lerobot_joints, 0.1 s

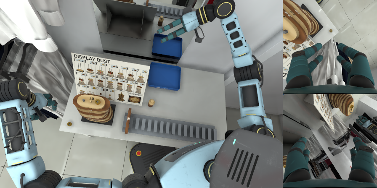R joints 85 33 -47 75 101 -84 -73, 585 -83 475, 23 74 -64, -52 65 56, 112, tips 19 -66 131, 19 66 131, -19 66 131, -19 -66 131. L joints 96 72 -80 78 88 -105 -63, 479 488 316, 1 0 -100, -35 94 0, 38, tips 18 27 131, 19 -27 131, -19 -27 131, -19 26 131. Torso joints 730. Base. Camera 203 226 1006, 28 -20 -94, -35 -93 9
{"right_j1.pos": 85.4, "right_j2.pos": 32.5, "right_j3.pos": -46.8, "right_j4.pos": 75.0, "right_j5.pos": 100.8, "right_j6.pos": -84.3, "right_j7.pos": -72.6, "right_grip.pos": 100, "right_thumb_x.pos": 18.6, "right_thumb_y.pos": -65.9, "right_thumb_z.pos": 131.1, "right_index_x.pos": 18.6, "right_index_y.pos": 65.8, "right_index_z.pos": 131.2, "right_middle_x.pos": -18.6, "right_middle_y.pos": 65.9, "right_middle_z.pos": 131.1, "right_ring_x.pos": -18.6, "right_ring_y.pos": -65.9, "right_ring_z.pos": 131.1, "left_j1.pos": 96.4, "left_j2.pos": 72.1, "left_j3.pos": -80.2, "left_j4.pos": 78.1, "left_j5.pos": 88.4, "left_j6.pos": -105.4, "left_j7.pos": -63.4, "left_grip.pos": 34, "left_thumb_x.pos": 18.5, "left_thumb_y.pos": 26.7, "left_thumb_z.pos": 131.1, "left_index_x.pos": 18.6, "left_index_y.pos": -27.1, "left_index_z.pos": 131.2, "left_middle_x.pos": -18.6, "left_middle_y.pos": -27.0, "left_middle_z.pos": 131.2, "left_ring_x.pos": -18.6, "left_ring_y.pos": 26.5, "left_ring_z.pos": 130.7, "t1.pos": 729.7, "forward.pos": 0.0, "left.pos": 0.0, "turn_left.pos": 0.0}

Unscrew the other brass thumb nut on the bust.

{"right_j1.pos": 85.4, "right_j2.pos": 32.5, "right_j3.pos": -46.8, "right_j4.pos": 75.0, "right_j5.pos": 100.8, "right_j6.pos": -84.3, "right_j7.pos": -72.6, "right_grip.pos": 100, "right_thumb_x.pos": 18.6, "right_thumb_y.pos": -65.8, "right_thumb_z.pos": 131.2, "right_index_x.pos": 18.6, "right_index_y.pos": 65.7, "right_index_z.pos": 131.2, "right_middle_x.pos": -18.6, "right_middle_y.pos": 65.7, "right_middle_z.pos": 131.2, "right_ring_x.pos": -18.6, "right_ring_y.pos": -65.7, "right_ring_z.pos": 131.2, "left_j1.pos": 96.8, "left_j2.pos": 71.5, "left_j3.pos": -78.5, "left_j4.pos": 86.1, "left_j5.pos": 90.5, "left_j6.pos": -108.1, "left_j7.pos": -75.9, "left_grip.pos": 34, "left_thumb_x.pos": 18.5, "left_thumb_y.pos": 26.9, "left_thumb_z.pos": 131.1, "left_index_x.pos": 18.6, "left_index_y.pos": -27.4, "left_index_z.pos": 131.2, "left_middle_x.pos": -18.6, "left_middle_y.pos": -27.3, "left_middle_z.pos": 131.3, "left_ring_x.pos": -18.6, "left_ring_y.pos": 27.5, "left_ring_z.pos": 131.6, "t1.pos": 729.7, "forward.pos": 0.1, "left.pos": -0.1, "turn_left.pos": 0.0}
